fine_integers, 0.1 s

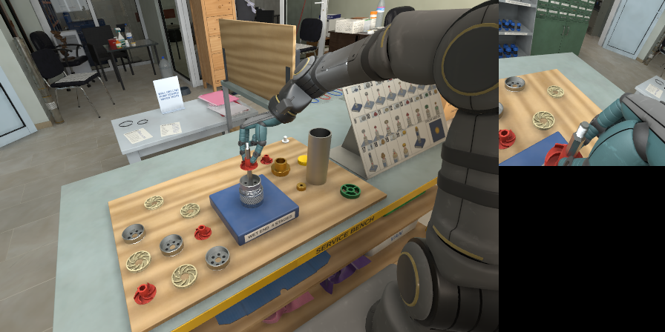R 464 65 956, -18 38 -91, 91 41 0, 5, tips 14 26 105, 13 49 106, 6 38 53. Base. Camera 7 295 1273, 74 -37 -56, -49 -87 -7
46398,6452,95563,-14912,-23169,-3274,461,1420,2609,10464,1350,4895,10572,553,3764,5271,0,0,0

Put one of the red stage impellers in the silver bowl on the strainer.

46301,6406,90969,-14931,-23178,-3253,0,1509,3543,10222,1523,3912,10217,552,3769,5266,3,8,-2
